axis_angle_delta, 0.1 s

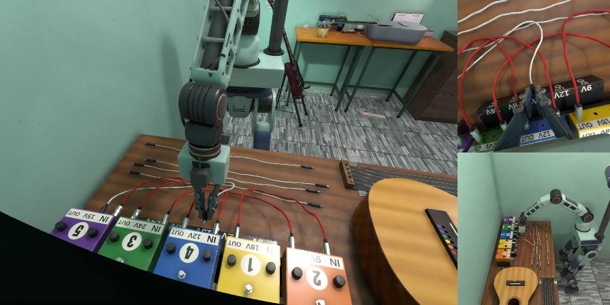R 627 -50 75, 14 -2 -99, 9 100 -1, 9. Base. Camera 908 25 545, -72 -6 -69, -9 100 1

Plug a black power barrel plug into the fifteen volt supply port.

position: -0.5 0.1 -2.5; rotation: 0.40 0.08 0.91 0.1; gripper: 0.0
